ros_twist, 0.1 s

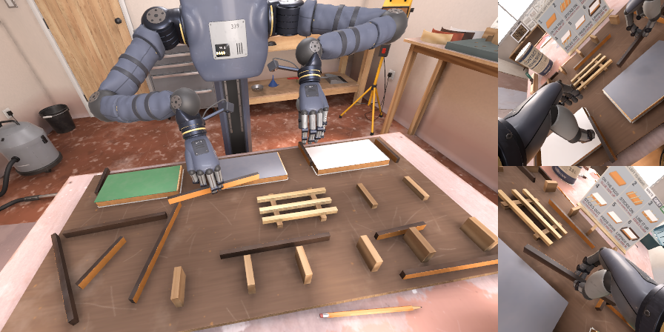R 558 -100 68, 0 1 -100, 97 23 0, 5, tips 15 36 123, 24 56 125, 6 56 125, -10 40 60, -21 40 54. L 446 177 127, 0 -1 -100, -99 14 0, 70, tips 15 -5 124, 21 -89 125, 4 -90 125, -12 -90 121, -27 -90 109. Base. Camera 1009 -45 482, -78 7 -63, 14 99 -6

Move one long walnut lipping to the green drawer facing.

right_twist: {linear: {x: -0.006, y: -0.229, z: 0.013}, angular: {x: 0.00, y: -0.01, z: -0.19}}
right_gripper: {position: 0.000}
right_thumb: {thumb_x: 0.000, thumb_y: 0.000, thumb_z: 0.000}
right_index: {index_x: 0.000, index_y: 0.000, index_z: 0.000}
right_middle: {middle_x: 0.000, middle_y: 0.000, middle_z: 0.000}
right_ring: {ring_x: 0.000, ring_y: 0.000, ring_z: 0.000}
right_little: {little_x: 0.000, little_y: 0.000, little_z: 0.000}
left_twist: {linear: {x: 0.000, y: 0.000, z: 0.000}, angular: {x: 0.00, y: 0.00, z: 0.00}}
left_gripper: {position: 0.070}
left_thumb: {thumb_x: 0.000, thumb_y: 0.000, thumb_z: 0.000}
left_index: {index_x: 0.000, index_y: 0.000, index_z: 0.000}
left_middle: {middle_x: 0.000, middle_y: 0.000, middle_z: 0.000}
left_ring: {ring_x: 0.000, ring_y: 0.000, ring_z: 0.000}
left_little: {little_x: 0.000, little_y: 0.000, little_z: 0.000}
cmd_vel: {linear: {x: 0.000, y: 0.000}, angular: {z: 0.00}}
